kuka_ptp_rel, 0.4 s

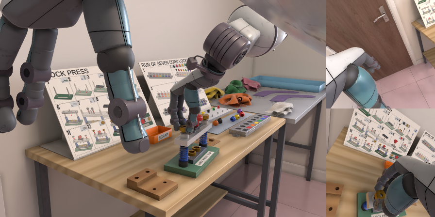R joints 156 37 -115 120 71 -85 113, 711 -103 141, 1 1 -100, 87 -49 0, 19, tips 22 38 153, 34 77 155, 9 77 154. L joints 132 85 -63 123 86 -88 37, 598 429 307, 0 0 -100, -100 0 0, 119, tips 22 14 152, 30 -130 154, 6 -130 154. Torso joints 268. Base. Camera 396 625 387, 45 -86 -24, -88 -47 2

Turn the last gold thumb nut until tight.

R: PTP_REL {A1 -2.31, A2 -9.97, A3 0.37, A4 -13.37, A5 20.65, A6 -17.58, A7 37.17}
R: GRIP(3.9)
L: PTP_REL {A1 0.06, A2 0.04, A3 0.06, A4 0.03, A5 0.06, A6 -0.05, A7 -0.01}
